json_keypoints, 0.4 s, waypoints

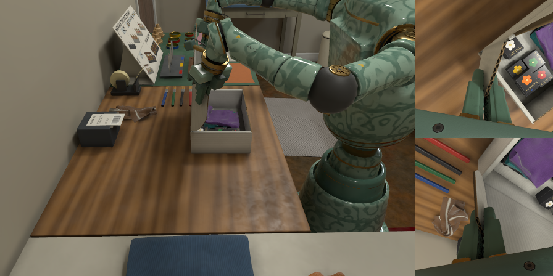R 601 -176 220, 28 26 -93, -76 65 -5, 3. L 602 174 217, 27 -26 -93, -76 -65 -4, 4. Base. Camera 581 996 648, 0 -82 -57, -100 0 0
{"right": {"points": [568.2, -207.1, 331.1, 610.1, -184.0, 220.4, 592.4, -168.9, 219.3]}, "left": {"points": [569.1, 205.3, 328.1, 592.8, 166.6, 216.4, 610.7, 181.9, 217.4]}, "base": [0.0, 0.0, 0.000]}

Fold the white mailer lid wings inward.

{"right": {"points": [557.0, -194.7, 330.5, 603.6, -180.8, 220.1, 587.8, -160.1, 219.1]}, "left": {"points": [557.7, 191.6, 327.9, 587.5, 156.7, 216.2, 603.4, 177.4, 217.1]}, "base": [-0.1, -0.2, 0.000]}
